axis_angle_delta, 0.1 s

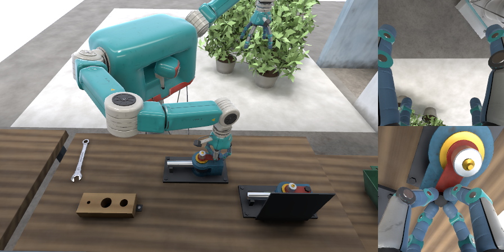R 498 -74 105, 0 0 -100, -42 91 0, 13, tips 0 -14 122, 13 0 122, 0 13 122, -13 0 122. L 309 372 349, 0 0 -100, 0 -100 0, 126, tips 0 73 123, 73 0 123, 0 -73 123, -73 0 123. Base. Camera 758 -487 727, -50 50 -70, 70 72 1

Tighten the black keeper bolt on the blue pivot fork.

right position: -0.1 0.0 0.1; rotation: 0.00 0.00 -1.00 26.0; gripper: 0.0; thumb: 0.0 1.1 -0.6; index: -1.4 0.0 -0.8; middle: 0.0 -1.4 -0.8; ring: 1.4 0.0 -0.8
left position: -0.1 0.0 0.0; rotation: 0.03 -1.00 0.05 0.1
base: 0.0 0.0 0.0
